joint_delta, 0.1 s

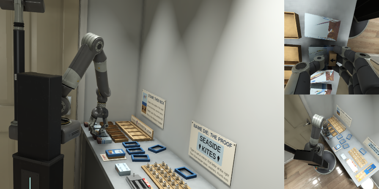R joints 53 23 42 134 -31 42 -140, 406 -68 52, -8 8 -99, -69 71 11, 16, tips 0 -19 175, 30 13 176, 0 20 179, -30 13 177. Torso joints 771. Base. Camera -1189 -888 658, 94 30 -18, 32 -94 7

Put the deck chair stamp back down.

R515485515498514518480485t500502499i500501501m500495499r500503501 B500500500
